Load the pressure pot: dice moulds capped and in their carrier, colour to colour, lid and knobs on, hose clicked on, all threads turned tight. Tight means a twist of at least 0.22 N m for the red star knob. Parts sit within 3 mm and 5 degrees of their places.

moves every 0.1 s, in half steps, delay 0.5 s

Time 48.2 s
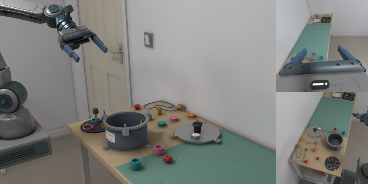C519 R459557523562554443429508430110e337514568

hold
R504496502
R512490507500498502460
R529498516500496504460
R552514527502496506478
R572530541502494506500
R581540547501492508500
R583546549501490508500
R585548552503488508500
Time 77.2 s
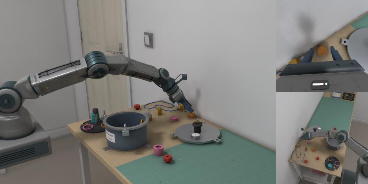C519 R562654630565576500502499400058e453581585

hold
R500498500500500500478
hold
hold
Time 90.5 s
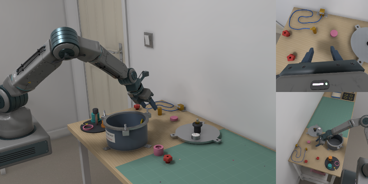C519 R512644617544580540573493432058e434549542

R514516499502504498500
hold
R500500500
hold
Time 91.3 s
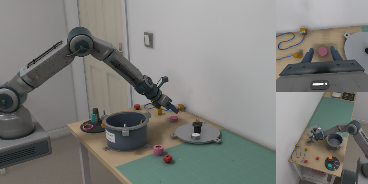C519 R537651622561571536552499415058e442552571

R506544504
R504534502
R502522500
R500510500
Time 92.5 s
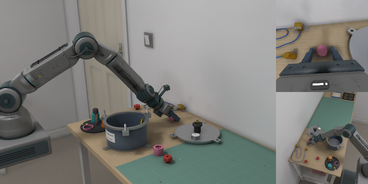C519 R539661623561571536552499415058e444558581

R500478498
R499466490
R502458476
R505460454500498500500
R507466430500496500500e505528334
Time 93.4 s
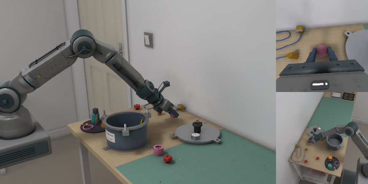C519 R539655621561571536552498415038e443555573

R477480392500494500500e452538381
R469486394500492500500e445536392
R463488393500492500500
R457492397500494500500
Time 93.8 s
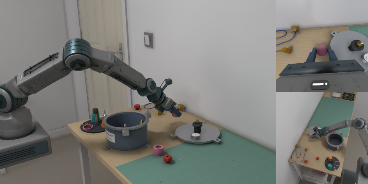C519 R540649603559571538555498417038e442561540

R450494401500494500500
R446496402500494500500
R442498402502494500500
R438502406
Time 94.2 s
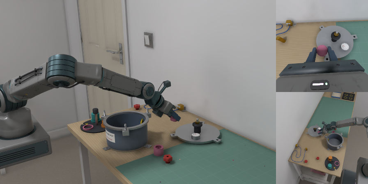C519 R535645580557571540559498419038e432569514

R438506410500496502500
R441512418500494502500
R450518435500496500500
R469522458500498500500
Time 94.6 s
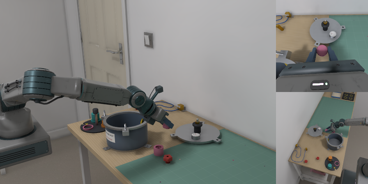C519 R524643558556571543563498422038e416575496

R483520479
hold
R498504498
hold
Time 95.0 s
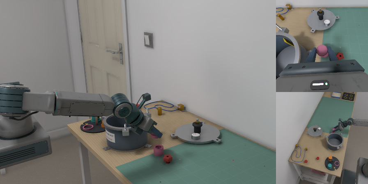C519 R511645539553572545565499424038e399583483

hold
R511504511
R525508522
R536516530
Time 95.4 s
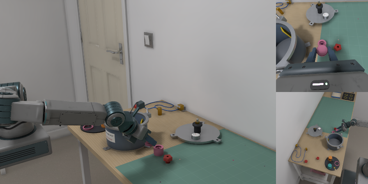C519 R506648533553572546566499425038e393587480

R538522533
R528526526
R515524513
R506518504
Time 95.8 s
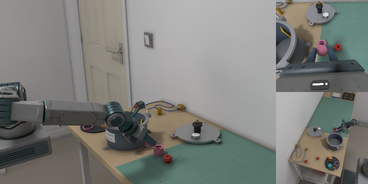C519 R507649534553572546566499425038e394587481

R502514502
R500508500
hold
hold
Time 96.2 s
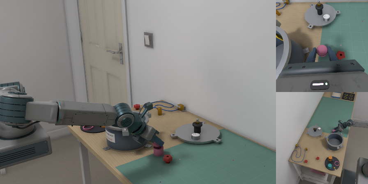C519 R514653540553572546566499425038e403589484

hold
R500500500500500500500
hold
hold
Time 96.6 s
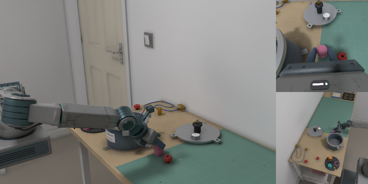C519 R515656541553571546566499425038e404590484

hold
R500500500500500500512
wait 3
R500504500498500502500
R500518500494500506500
R498526500491500509500
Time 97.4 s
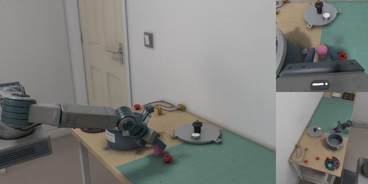C519 R515656541553571546566499425050e404590484

R498524500491500509500
R498518500494500506500
R500508500
hold
R500500500500500502486
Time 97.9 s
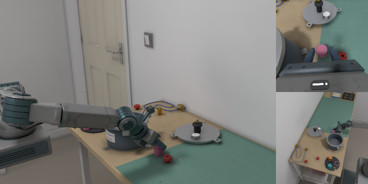C519 R515657540552573544566499425050e405589485

hold
R500500500500500500500
hold
R500498500
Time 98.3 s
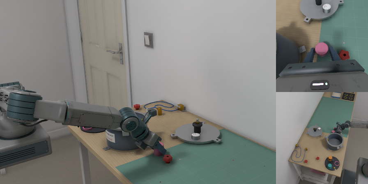C519 R515661540549577541566498425050e408588487

R500490502500500500496
R500476502
R497458508500498500500
R493444516500494500500
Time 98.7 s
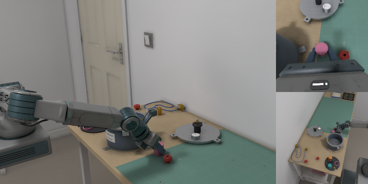C519 R515661540548578541566499425039e408588487

R488428531500490500500
R481418545500486500500
R479422549500484500500
R479432545500484500500
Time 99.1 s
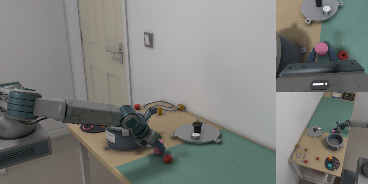C519 R515658540548578541566499425039e408586487

R479438543502486500500
R477440547502486500500
R468438556500482500500
R458434565500476500500
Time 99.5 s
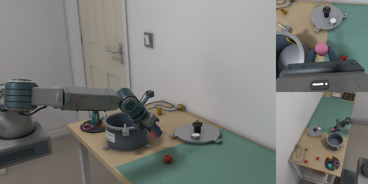C519 R512642548545578544572498431039e406580488

R447436573500474500500
R437444576500472500500
R429458578500470500500
R421472575502468502500
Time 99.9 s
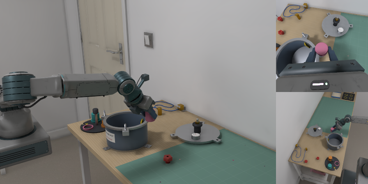C519 R507629558540577549579499439039e406574489

R413488573502468502500
R407502568502468500500
R406518562500470500500
R406530556500470500500
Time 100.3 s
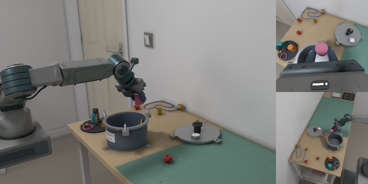C519 R495617573529578555589498455039e405569491

R407544548500472500500
R409554540502474502500
R412564532500476502500e505524492
R416570529500476500500e506522494
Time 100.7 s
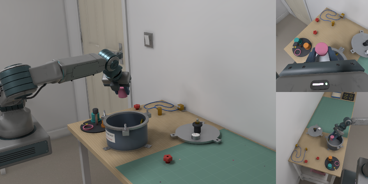C519 R476615589515578561597499477039e405569491

R420574525500478500500
R425578519500480500500
R433578518500482500500
R443574516500484500500
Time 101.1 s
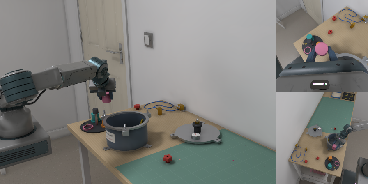C519 R457625599502577563600499497039e405573490

R461558512500490502500
R479540509
R492522505500498500500
hold
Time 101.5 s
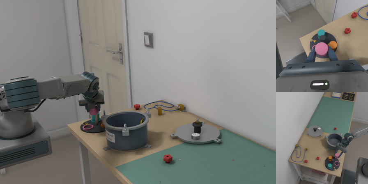C519 R440641604493577563599499513039e407578489

hold
hold
R500512506
R499524512
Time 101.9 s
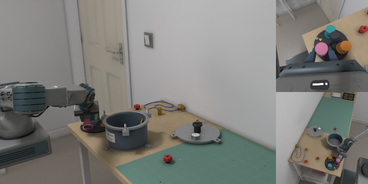C519 R433653607488577562598500519039e412583490

R499526510
R498520504
R498516502
R500514502498500500500
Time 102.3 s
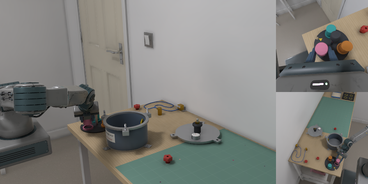C519 R433653607488577562598499520039e412583490

hold
R500502498
hold
hold
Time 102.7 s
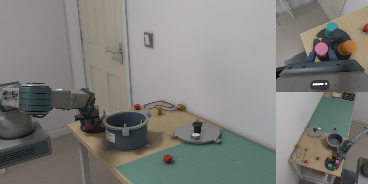C519 R432658609488577563598499520039e415584492

R500500500500500500515
hold
hold
hold
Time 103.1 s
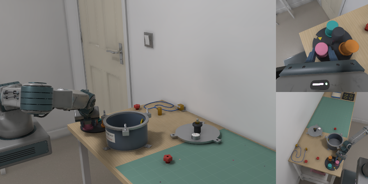C519 R432660609488578562598500520039e417584493

R500498500
R502486496
R503470490
R503454486
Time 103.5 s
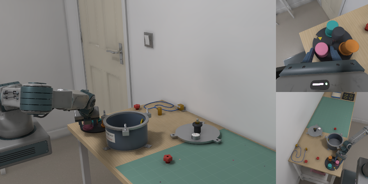C519 R432660609488578562598500520054e416584493

R507442486498500500500
R514436499494500498500
R521436515490500497500
R528436532484500497500
R532440538482500497500
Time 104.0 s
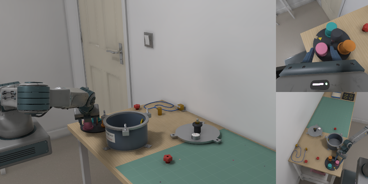C519 R433656607488578562598500520054e414583492

R528458536484500497500
R520480527488500497500
R513504517
R506518506498500500500
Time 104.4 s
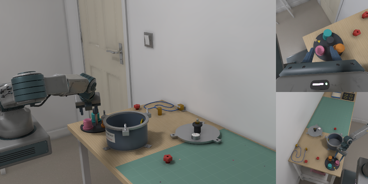C519 R436642608489581557598499519054e412575493

R502516500
hold
R500502500
hold
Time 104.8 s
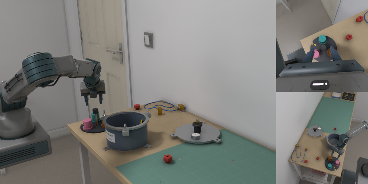C519 R442635615491587548598499519054e419563505

R500504502
R498516506
R497530512
R497540510
R498544506
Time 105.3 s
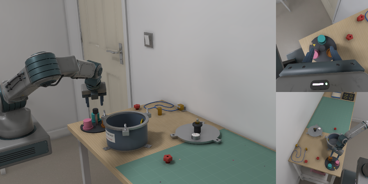C519 R442637615491587548598499519054e421563506

R500534502
R500520502500502500466
R500510500
hold
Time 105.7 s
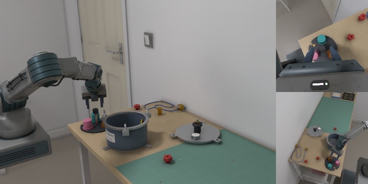C519 R442641616491587548598499519054e423564508

hold
R500500500
R500490500
R502474498500500498490
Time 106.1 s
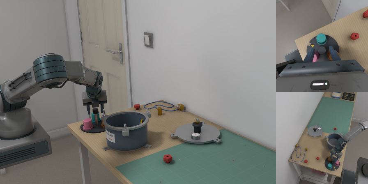C519 R442648617491587548598500519036e426565510

R504452496500506498500
R507432492500514500500
R517416485500528500500
R525408478500540500500
R528414472502548500500
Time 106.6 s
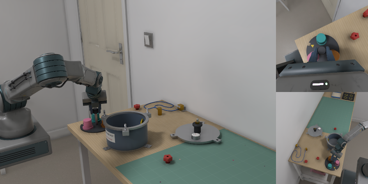C519 R442647617491587548598500519027e426565510

R530422472502550500500
R532434470500550500500
R532442468500548498500
R532452468500548498500
